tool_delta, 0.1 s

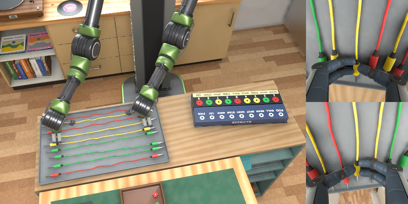R -458 1262 712, -16 98 -10, 21 -7 -98, 5, tips 0 -11 128, 12 11 131, -12 12 130. L -34 1265 802, 13 99 -2, -21 5 98, 3, tips 0 9 125, 12 -10 130, -12 -12 130. Base. Camera 1269, 0 81 59, 100 0 0

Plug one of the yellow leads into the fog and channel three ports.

R500500501500500500495t500510495i500490494m500490494 L499500502500500500497t500483488i500516490m500517490 B500500500
